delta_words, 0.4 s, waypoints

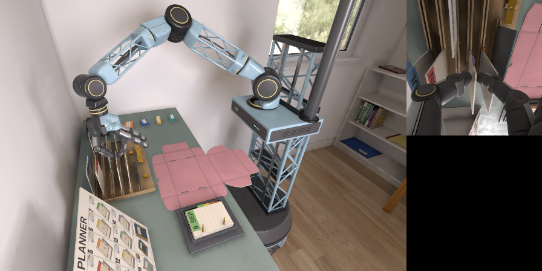R -338 561 705, 14 99 -5, 92 -11 37, 6, tips 0 -16 176, 30 124 157, 0 13 178, -30 124 157. Base. Camera 717, 2 55 84, 100 -3 0

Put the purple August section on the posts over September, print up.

R right 1 down 4 near 1 tipaway 0 close 6t500505500i500500500m500496500r500500500 B500500500
